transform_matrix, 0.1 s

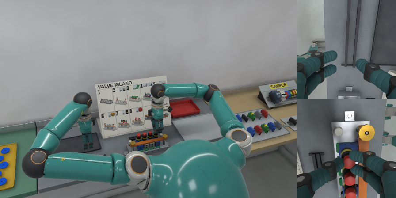R 403 6 108, -7 -1 -100, -100 -1 7, 7, tips 0 -11 144, 12 12 145, -12 13 145. L 362 365 154, 0 0 -100, 100 1 0, 28, tips 0 23 145, 12 -22 147, -12 -23 147. Base. Camera -485 438 982, 76 -32 -57, -35 -94 7
right matrix: 0.016 -0.997 -0.074 0.403 -1.000 -0.015 -0.013 0.006 0.012 0.074 -0.997 0.108; gripper: 0.007; thumb: 0.000 -0.011 0.144; index: 0.012 0.012 0.145; middle: -0.012 0.013 0.145
left matrix: -0.005 1.000 0.001 0.362 1.000 0.005 -0.001 0.365 -0.001 0.001 -1.000 0.154; gripper: 0.028; thumb: 0.000 0.023 0.145; index: 0.012 -0.022 0.147; middle: -0.012 -0.023 0.147
base: 0.000 0.000 0.000

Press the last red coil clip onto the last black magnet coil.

right matrix: 0.015 -0.997 -0.074 0.403 -1.000 -0.014 -0.015 0.006 0.014 0.074 -0.997 0.111; gripper: 0.000; thumb: 0.000 -0.003 0.141; index: 0.012 0.005 0.143; middle: -0.012 0.004 0.142
left matrix: -0.005 1.000 0.000 0.362 1.000 0.005 -0.001 0.365 -0.001 0.000 -1.000 0.154; gripper: 0.029; thumb: 0.000 0.022 0.145
